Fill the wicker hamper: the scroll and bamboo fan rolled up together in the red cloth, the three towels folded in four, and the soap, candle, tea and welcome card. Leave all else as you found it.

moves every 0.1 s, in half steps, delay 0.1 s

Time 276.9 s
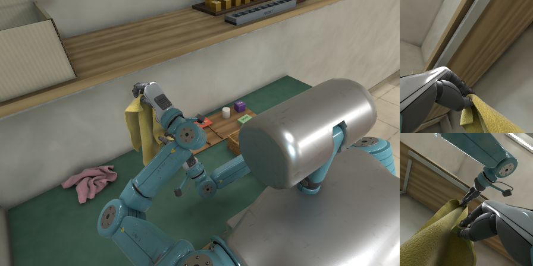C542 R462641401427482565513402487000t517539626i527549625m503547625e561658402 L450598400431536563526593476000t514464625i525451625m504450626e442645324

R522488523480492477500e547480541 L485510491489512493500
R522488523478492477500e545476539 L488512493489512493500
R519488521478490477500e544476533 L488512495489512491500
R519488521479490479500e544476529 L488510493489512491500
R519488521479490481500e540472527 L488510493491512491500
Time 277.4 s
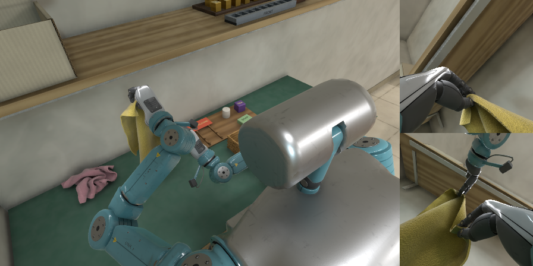C542 R467639406421510560492401506000t517539626i527549625m503547624e573652412 L446602398441547566529588464000t514464625i525451625m504450626e438645318

R517490521479490479500 L488512495491512493500
R515486521479490479500 L490514497489510493500
R513486519479490481500 L492512497489510491500
R513486519479490483500 L492512497491510491500
R511488519479490483500 L492514497491510491500
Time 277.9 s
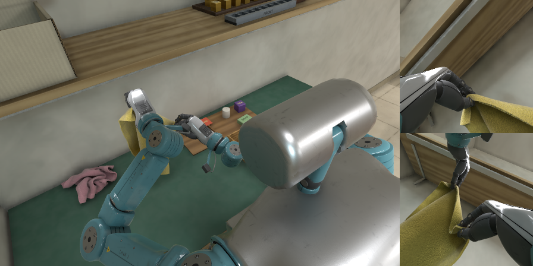C542 R472637411420535548473407523000t517539626i527549625m503547624e583644418 L444605397452557567532582453000t514464625i525451625m504450626e435646313

R511488517479488481500 L492514499489510491500
R509486517479488483500e527450518 L494514498489508491500
R509486517477488483500 L494514498491508491500
R509486517477490485500 L494516500491508491500e491496487
R509486517475490486500 L494516500491508491500
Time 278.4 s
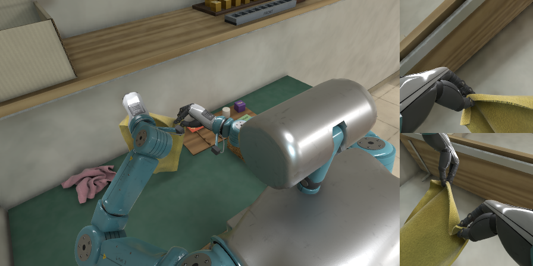C542 R474634415423555530456418537000t517539626i527549625m503547624e590632422 L443610397463566566534575444000t514464625i525452625m504450626e433645310

R507486518473488488500 L496516500491508491500
R507484518473488488500 L496518500491508491500
R507484516473488488500 L496518500489508493500
R507484516473488490500 L496518500489508493500
R507484518471490490500 L494518500491506491500
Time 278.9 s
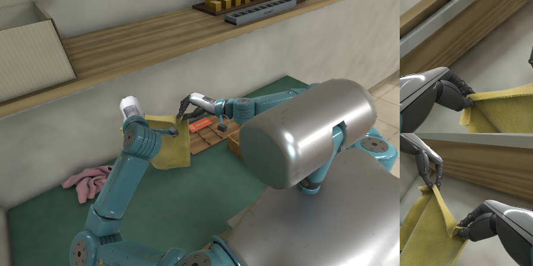C542 R476630419428569508443434549000t517539626i527549625m503547624e596621424 L442615397473574562536567435000t514464625i525452625m504450626e432645307

R505484516469490492500e512448499 L494518500491506491500
R503484516469488492500e510448497 L496518500491506491500
R503484516469488492500 L496520502491506491500
R505484514470490494500 L496520502491506491500
R503486512474492494500 L496520502491506493500
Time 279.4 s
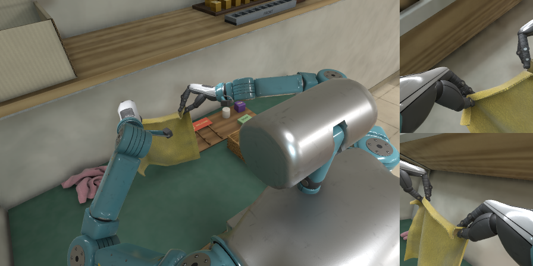C542 R478626422434572481433454558000t517539626i527549625m503547624e598609423 L441620397483581557537559428000t514464625i525452625m504450626e431646305

R501488510478492495500 L498516502494504494500
R500490506482494497500 L500512500496502496500
R500494504488496499500 L500508500496502496500
R500498502494498498500
hold
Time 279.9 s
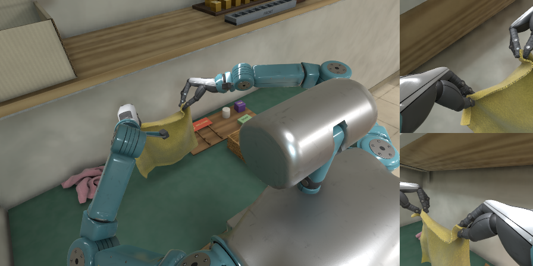C542 R478624423437570467429465561000t517539626i527549625m503547624e598605422 L441623397489584554538553424000t514464625i525452625m504450626e431646305

hold
hold
hold
hold
hold
